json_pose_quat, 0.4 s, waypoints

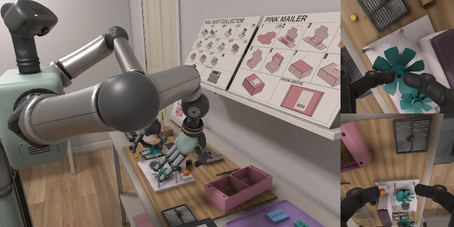R 465 -268 175, 1 25 -97, -100 1 0, 46, tips 0 -32 129, 23 100 132, 0 31 131, -23 100 131. L 450 44 116, 13 22 -97, 86 -51 0, 10, tips 0 17 129, 23 -84 143, 0 -11 131, -23 -78 145. Base. Camera 145 -936 614, 35 88 -32, 92 -39 -4
{"right": {"position": [0.465, -0.268, 0.175], "rotation": [0.092, -0.697, 0.706, 0.087], "gripper": 0.046, "thumb": [0.000, -0.032, 0.129], "index": [0.023, 0.100, 0.132], "middle": [0.000, 0.031, 0.131], "ring": [-0.023, 0.100, 0.131]}, "left": {"position": [0.450, 0.044, 0.116], "rotation": [0.064, -0.863, -0.488, -0.110], "gripper": 0.010, "thumb": [0.000, 0.017, 0.129], "index": [0.023, -0.084, 0.143], "middle": [0.000, -0.011, 0.131], "ring": [-0.023, -0.078, 0.145]}, "base": [0.000, 0.000, 0.000]}

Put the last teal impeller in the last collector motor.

{"right": {"thumb": [0.000, -0.033, 0.129], "index": [0.023, 0.103, 0.128], "ring": [-0.023, 0.103, 0.128]}, "left": {"position": [0.448, 0.042, 0.087], "rotation": [0.060, -0.862, -0.491, -0.109], "gripper": 0.000, "thumb": [0.000, 0.012, 0.126], "index": [0.023, -0.089, 0.140], "middle": [0.000, -0.002, 0.126], "ring": [-0.023, -0.077, 0.146]}}
